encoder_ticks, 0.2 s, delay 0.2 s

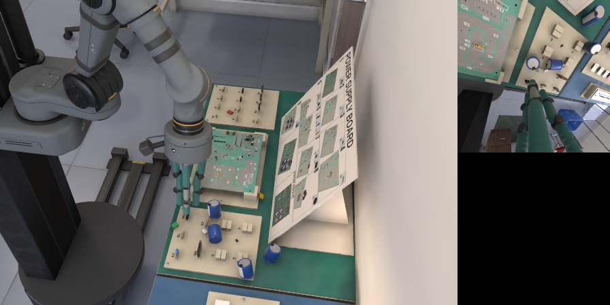R joints 9 12 13 130 -34 40 -78, 458 -191 865, -2 -24 -97, 91 -40 8, 26. Torso joints 669. Base. Camera 655 -861 1775, -10 67 -73, 99 15 0
2152,2182,2196,3533,1659,2507,1164,26,669,0,0,2048

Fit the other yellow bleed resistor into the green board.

2175,2116,2182,3503,1708,2567,949,24,669,0,0,2048
